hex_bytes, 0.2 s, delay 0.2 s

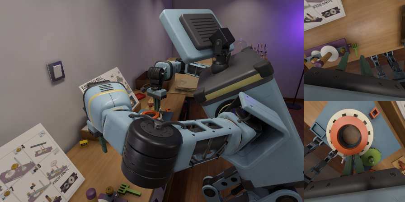R 13 475 946, 0 100 -2, -69 1 73, 8. L -165 410 526, 1 100 0, 73 -1 68, 34. Base. Camera 620, -1 41 91, 100 4 0

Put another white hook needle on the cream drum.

80B80180881D7F0801CAA800800800800800800B1B800800800
